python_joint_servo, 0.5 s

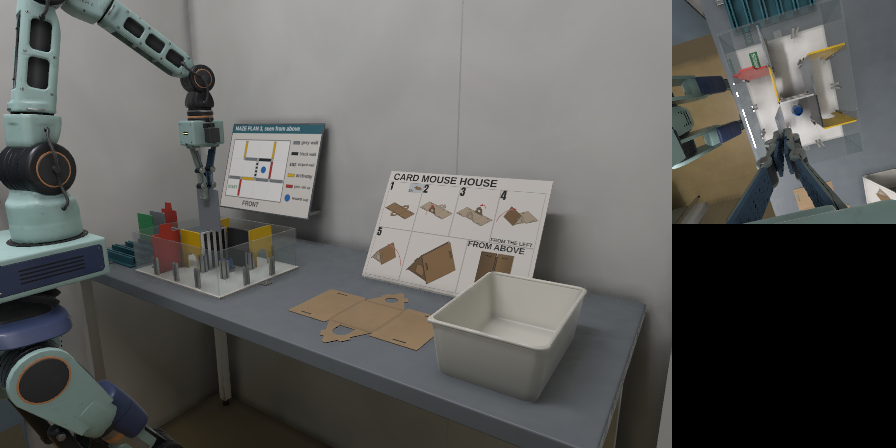R joints -12 5 -24 121 3 55 -104, 390 -68 233, 0 1 -100, 100 0 0, 3. Torso joints 354. Base. Camera -366 -1081 427, 77 60 -23, 61 -79 -2
arm.servo_j([-0.209, 0.079, -0.417, 2.107, 0.045, 0.964, -1.807])
arm.gripper.move(0.003)
torso.move(0.354)
base.move(0.000, 0.000, 0.000)

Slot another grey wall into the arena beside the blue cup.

arm.servo_j([-0.196, 0.135, -0.412, 2.153, 0.078, 0.869, -1.838])
arm.gripper.move(0.000)
